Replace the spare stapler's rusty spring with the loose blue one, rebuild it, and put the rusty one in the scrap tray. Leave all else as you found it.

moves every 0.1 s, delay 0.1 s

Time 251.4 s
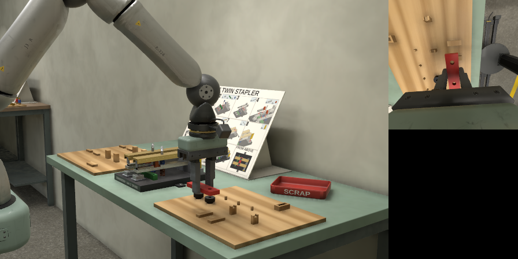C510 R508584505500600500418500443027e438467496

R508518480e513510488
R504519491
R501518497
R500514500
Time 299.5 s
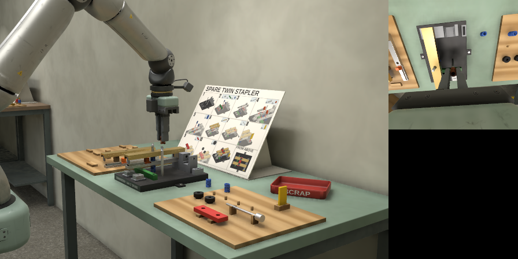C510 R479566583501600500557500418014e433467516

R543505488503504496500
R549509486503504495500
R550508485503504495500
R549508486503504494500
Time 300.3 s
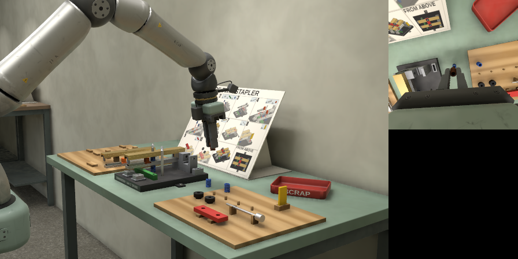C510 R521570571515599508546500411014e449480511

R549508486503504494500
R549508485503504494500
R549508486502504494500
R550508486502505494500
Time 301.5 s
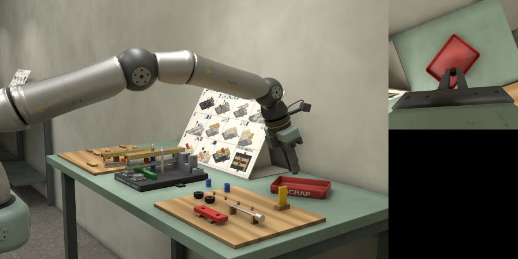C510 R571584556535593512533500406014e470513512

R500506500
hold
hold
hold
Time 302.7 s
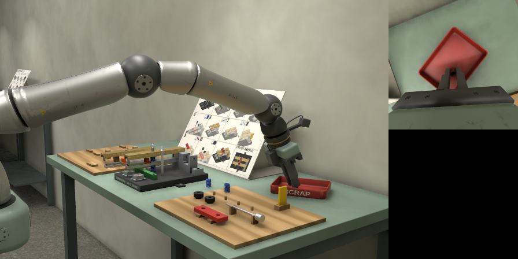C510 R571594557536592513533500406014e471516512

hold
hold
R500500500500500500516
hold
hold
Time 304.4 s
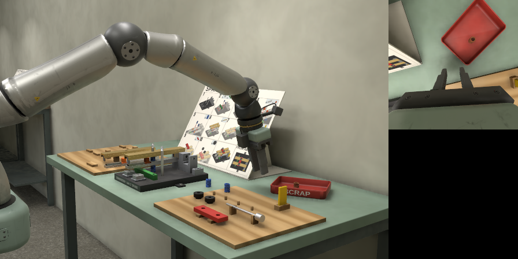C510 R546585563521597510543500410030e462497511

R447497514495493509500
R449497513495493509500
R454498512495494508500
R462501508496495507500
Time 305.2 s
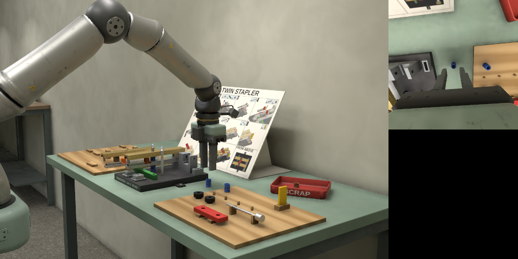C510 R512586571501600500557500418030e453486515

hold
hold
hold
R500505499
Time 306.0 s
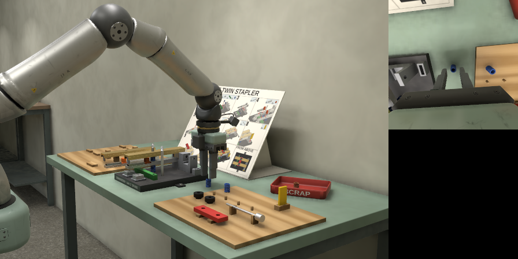C510 R512592570500600500557500418030e455488516

R500511500
R500506500
R500502501
hold
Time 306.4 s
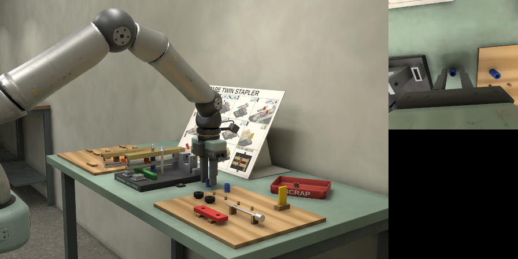C510 R512596570500600500557500418030e456490517

R500500500500500500469
hold
hold
hold
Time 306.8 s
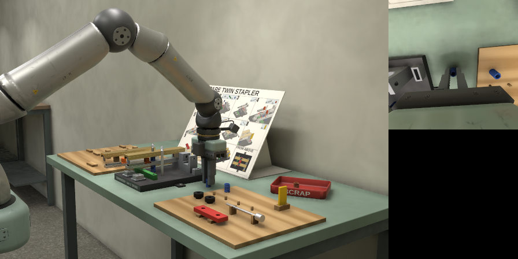C510 R512596570500600500557500418014e456490517

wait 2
R500494500
R498487501
R492480503
R485476506e489484496
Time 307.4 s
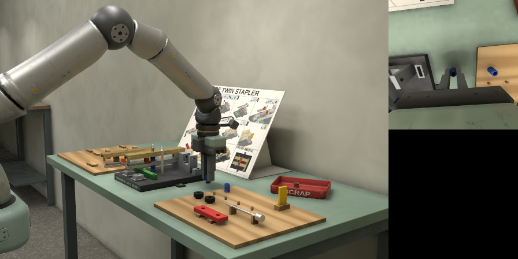C510 R512592570500600500557500418014e455489516

R475472510
R467471511
R463470514
R463470514
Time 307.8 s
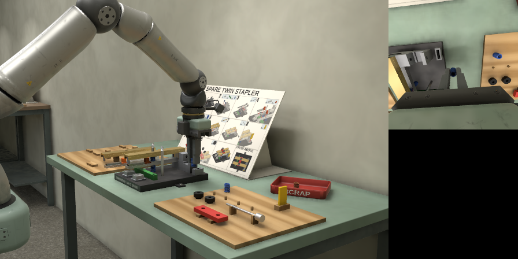C510 R498578576501600500557500418014e445477515

R463470513
R463471513
R468477512
R475484510
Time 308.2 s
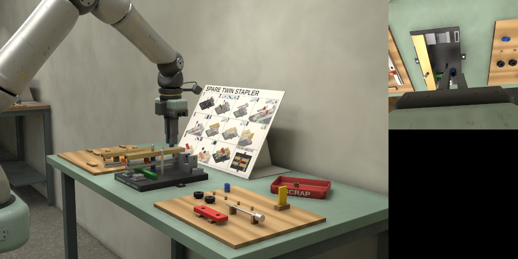C510 R482566581501600500557500418014e434468515

R485495506
R494505502
R499508501
R499505501
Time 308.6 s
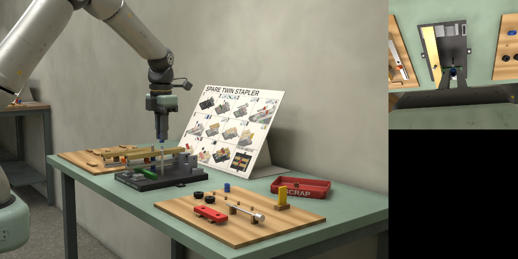C510 R478566583500600500557500418014e432467516

hold
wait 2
R501501499
R501503500
R500505500
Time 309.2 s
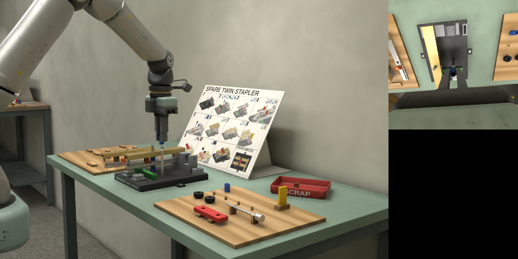C510 R478567583500600500557500418014e432467516

R500506500
R500506500
R500505500
R500505500
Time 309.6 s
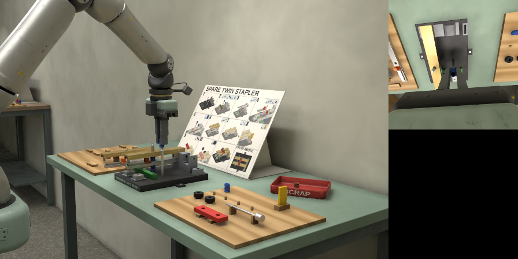C510 R478570583500600500557500418014e433468517

R500505500
R500505500
R500505500
R500504500
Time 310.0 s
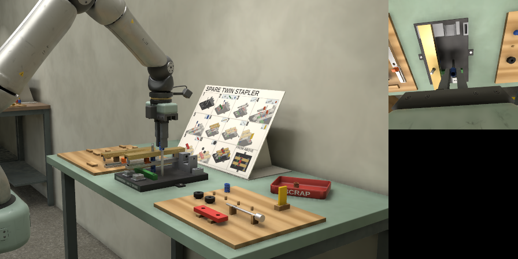C510 R478572583500600500557500418014e434469517

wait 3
R500503499
R500504499
R500506499
R500507499
hold
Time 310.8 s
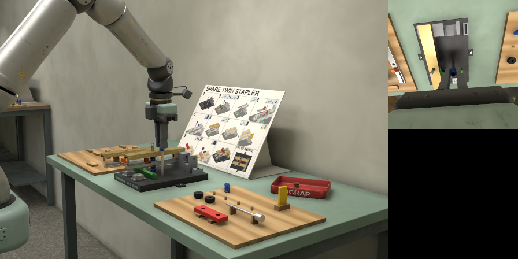C510 R478572583501600500557500418014e434469517

R500500500500500500500
R500496500
R500497500500500500500
hold
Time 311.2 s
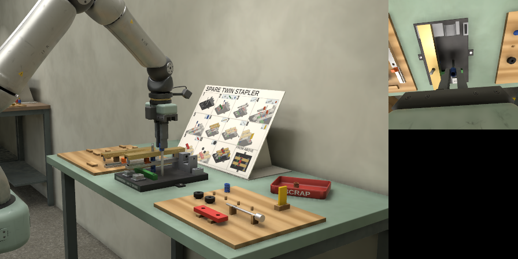C510 R478572583501600500557500418014e434469517

hold
hold
R500500499
R500499499
hold
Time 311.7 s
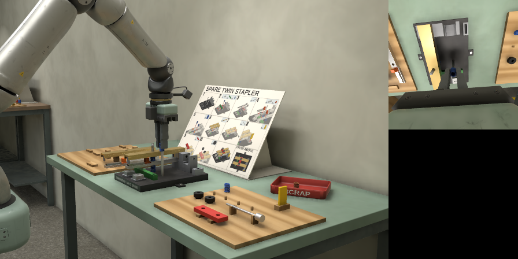C510 R478572583500600500557500418014e434469517

R500501500
R500503501
hold
hold
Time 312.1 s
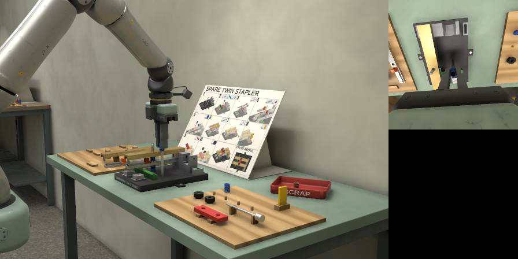C510 R478572583501600500557500418014e434469517

hold
hold
R500506500
R500512499
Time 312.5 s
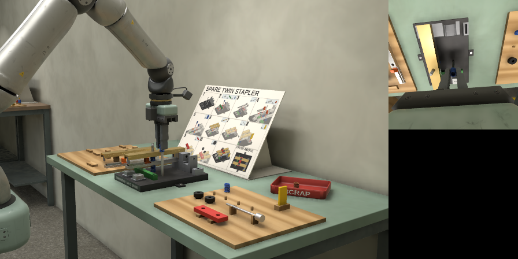C510 R478574583501600500557500418014e434469518

R500518500
R500521500
R500523500
R500523500
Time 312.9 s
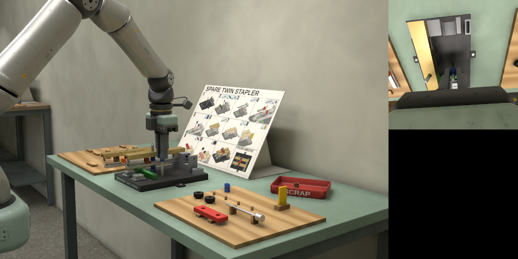C510 R478581583500600500557500418014e437471519

R500520500
R500516500
R500512500
R500508500
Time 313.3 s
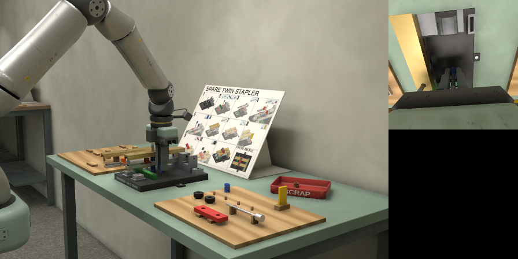C510 R478589583500600500557500418014e440475522

R500504500
hold
hold
R500500500500500500516
hold
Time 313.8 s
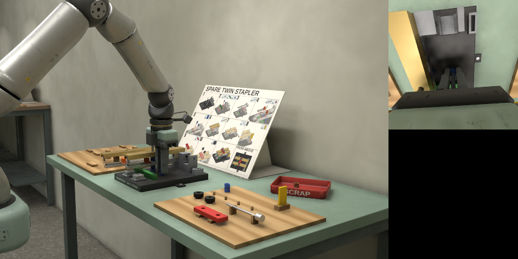C510 R478591583500600500557500418014e440476523

hold
hold
R500499500
R500493500
R500485500
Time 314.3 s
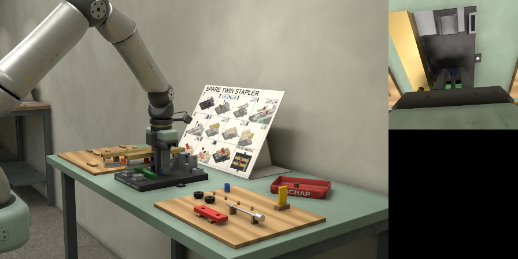C510 R478590583500600500557500418030e440475522

R500475500
R500468500
R500463500
R500463501500500501503
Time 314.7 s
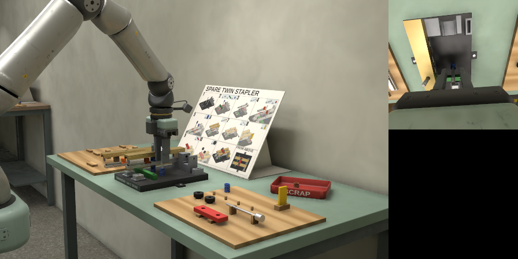C510 R478579583501600500557500418030e435470519

R498467506
R495475512
R490485525e499502509
R485496536e503509518
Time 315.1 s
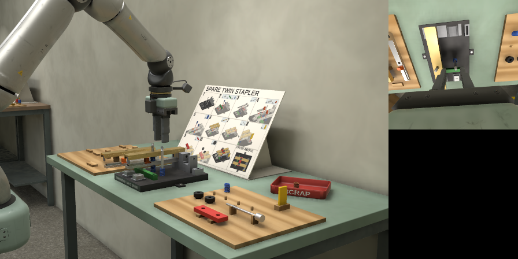C510 R477566587500600500557500418033e432468519

R483503543e503513526
R481505547e502516530
R480506548e501518532
R481507548e500520533
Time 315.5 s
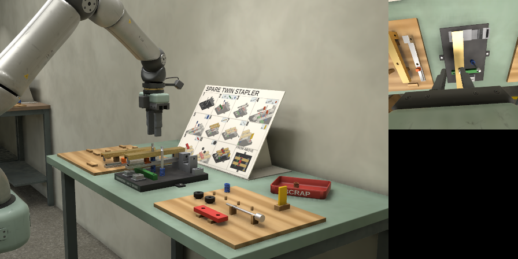C510 R469566606500600500557500418033e433475532

R481507548e498522534
R481507547e497524534
R483509543500501499500e496524532
R485511536
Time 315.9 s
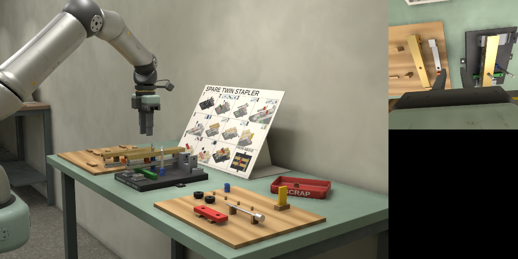C510 R461569624500600500557500418033e432483543

R490516525
R494520514
R498524507
R499526503
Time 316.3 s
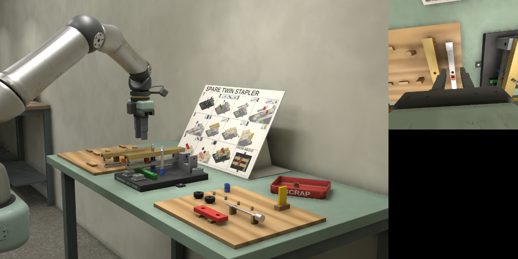C510 R456576636500600499556499417033e431491553

R500525501
R500519500
R500512500
R500506499
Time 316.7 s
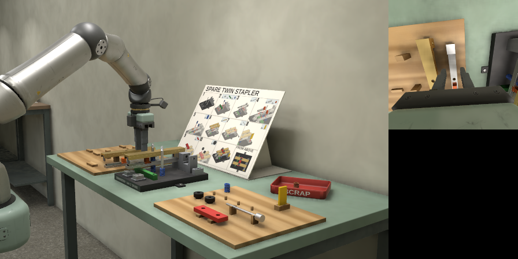C510 R456587637500600500556499417033e432496556

hold
R500500500
hold
hold
R500504500
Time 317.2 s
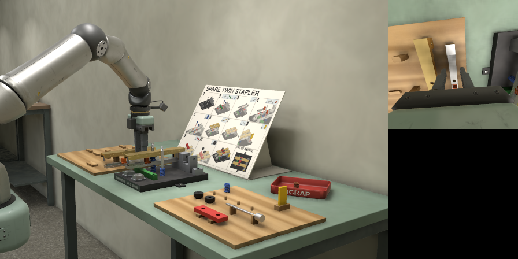C510 R456588637500600500556500417033e432496556

R500509500
R500514500
R499516501
R500513501
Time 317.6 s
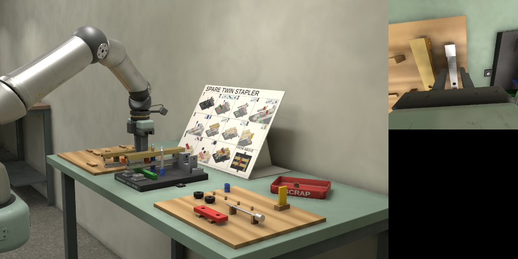C510 R456592637500600500556499417033e433497557

R500509500
R500505500
hold
hold
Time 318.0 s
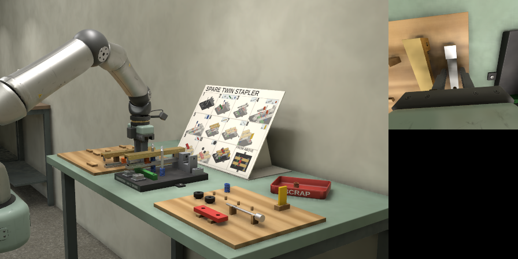C510 R456596637500600500556500417033e433499558

R500500500500499500466
hold
hold
hold
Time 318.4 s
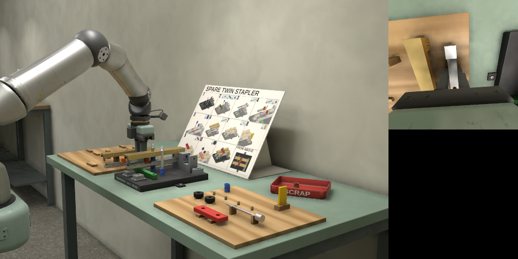C510 R456596637500600500557500418020e433500558

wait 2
R500493500
R501486499
R503478495
R507473489
R513472479
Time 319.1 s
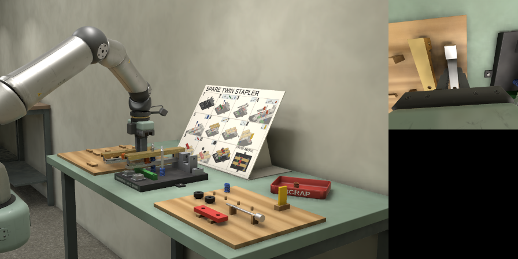C510 R456591636501600500557499418020e433497556

R519473470
R523474465e510478469
R524475463e509479469
R524476462
